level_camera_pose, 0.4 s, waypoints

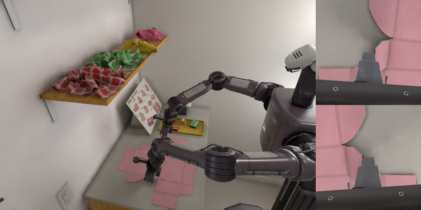R -13 855 950, -28 96 -2, 25 9 96, 0. L -88 853 645, -23 96 15, 24 -10 96, 0. Base. Camera 911, -2 53 85, 100 5 0
R497714488472596498525509596000 L478713411477596515524490596000 B500500500

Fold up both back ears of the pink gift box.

R493714475467590473523536590000 L481713424483590541523464590000
